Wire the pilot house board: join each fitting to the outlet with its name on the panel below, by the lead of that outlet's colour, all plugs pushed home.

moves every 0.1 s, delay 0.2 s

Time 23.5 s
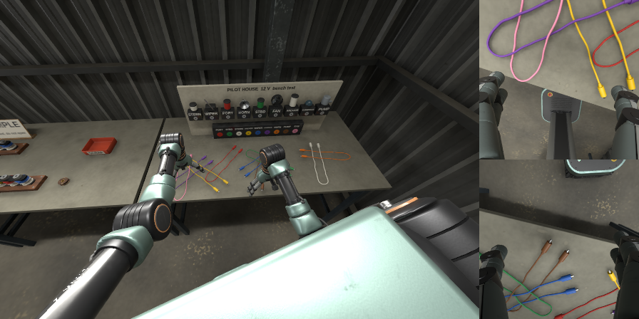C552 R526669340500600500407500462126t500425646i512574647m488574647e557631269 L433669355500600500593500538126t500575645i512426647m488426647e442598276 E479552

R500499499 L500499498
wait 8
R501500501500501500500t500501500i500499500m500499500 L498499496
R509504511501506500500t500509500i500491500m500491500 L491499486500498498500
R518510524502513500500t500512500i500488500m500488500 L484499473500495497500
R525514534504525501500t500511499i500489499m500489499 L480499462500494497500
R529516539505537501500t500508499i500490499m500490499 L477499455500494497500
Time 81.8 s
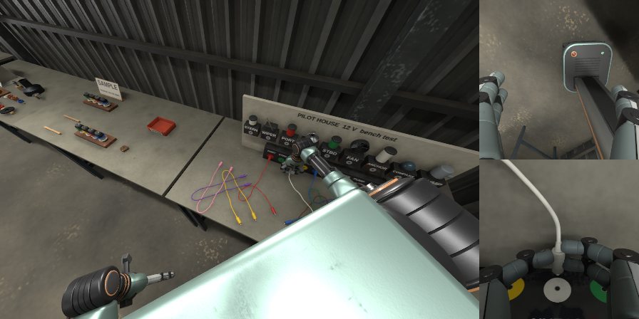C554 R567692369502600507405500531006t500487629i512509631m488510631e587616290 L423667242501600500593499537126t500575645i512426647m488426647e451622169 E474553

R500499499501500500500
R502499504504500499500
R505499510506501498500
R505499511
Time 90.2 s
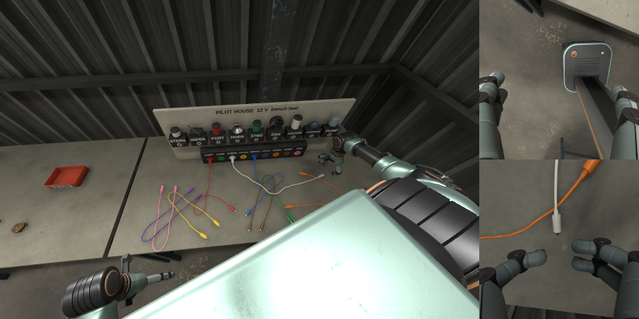C554 R615680368513599506458500591027t500478629i512521630m488521630e611592291 L423667242501600500593499537126t500575645i512426647m488426647e450622169 E474553

hold
hold
R499499500
hold
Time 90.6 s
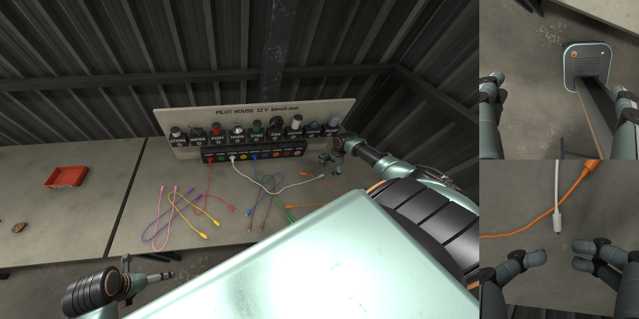C554 R615680368513599507457500590027t500478629i512521630m488521630e612592291 L423667242501600500593499537126t500575645i512426647m488426647e451622169 E474553

R499498500
hold
hold
hold
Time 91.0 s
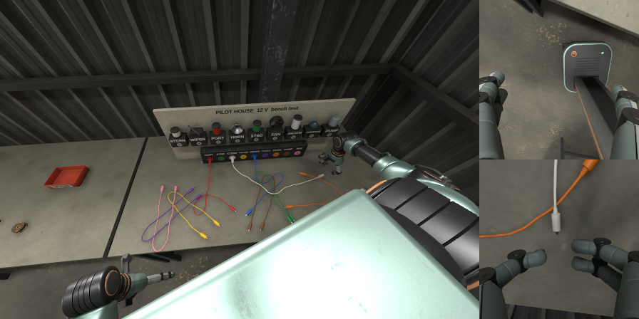C554 R615680369513599507457500590027t500478629i512521630m488521630e611592291 L423667242501600500593499537126t500575645i512426647m488426647e451622169 E474553

R497510497
R495521495499501502500
R493530494499501503500
R493534495499500503500
R495530496
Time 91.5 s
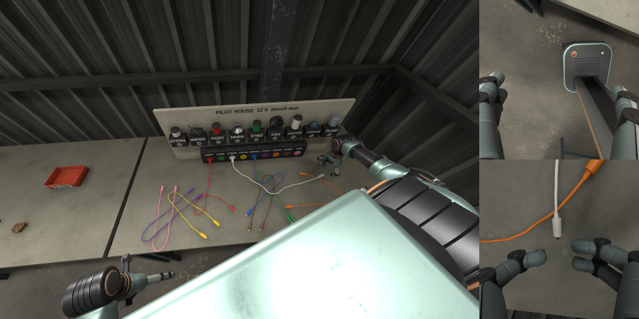C554 R614685368512599506458500591027t500478629i512521630m488521630e609596291 L423667242501600500593499537126t500575645i512426647m488426647e451622169 E474553

R498523498
R499514498500500500500
R499507499
R500502499
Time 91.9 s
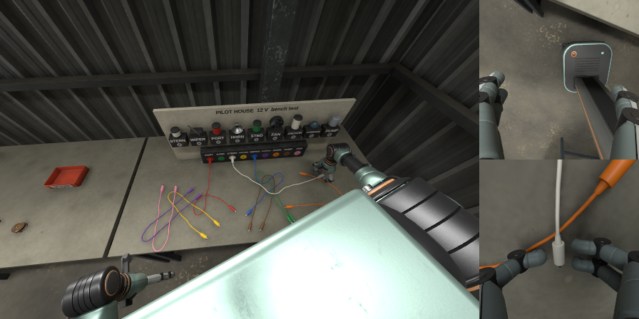C554 R612698367509599505458500591027t500478629i512521630m488521630e600605293 L423667242501600500593499537126t500575645i512426647m488426647e451622169 E474553

hold
hold
Rt500503501i500496500m500496500
Rt500504501m500495500
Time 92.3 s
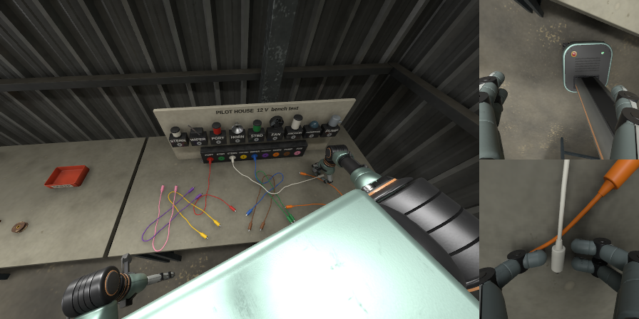C554 R612700367509599504458500591026t500478629i512521630m488521630e599606294 L423667242501600500593499537126t500575645i512426647m488426647e451622170 E474553

Rt500501501i500496500m500495500
Rt500498500i500496500m500495500
Rt500498500i500496500m500495500
Ri500496500m500495500
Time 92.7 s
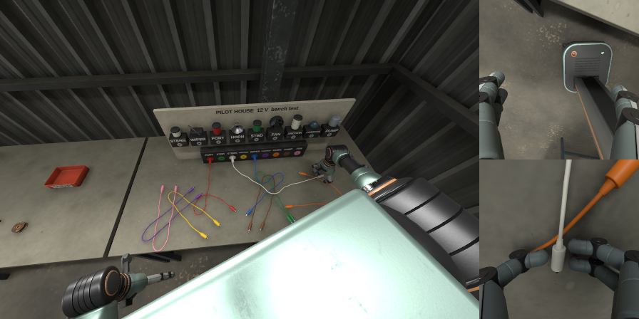C554 R612700367509599504458500591021t500479629i512517630m488517630e599606294 L423667243501600500593499537126t500575645i512426647m488426647e451622170 E474553

Ri500496500m500495500
Ri500496500m500495500
Ri500496500m500495500
Ri500495500m500495500
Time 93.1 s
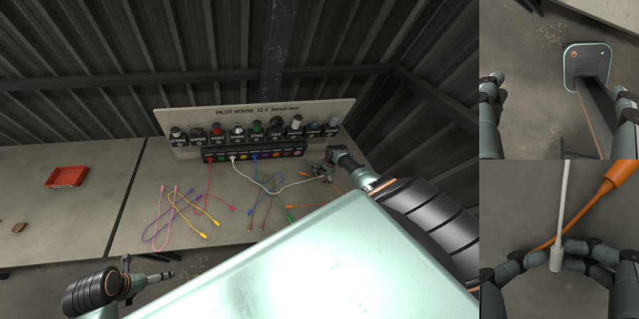C554 R612700367509599504458500591017t500478628i512513630m488511630e599606294 L423667242501600500593499537126t500575645i512426647m488426647e451622169 E474553

Ri500495500m500495500
Ri500495500m500495500
Ri500501500m500495500
Rt500509499i500496498m500496498
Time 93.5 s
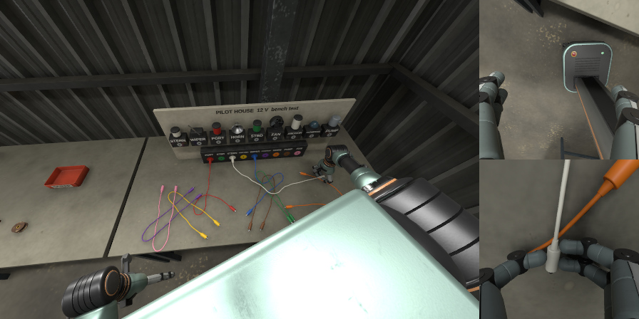C554 R612700367509599504458500591012t500478628i512508630m488506631e599606294 L423667242501600500593499537126t500575645i512426647m488426647e451622169 E474553

Rt500519492i500489493m500489492
Rt500527484i500481487m500482486
R500500500t500528481i500479485m500479483
R500497500
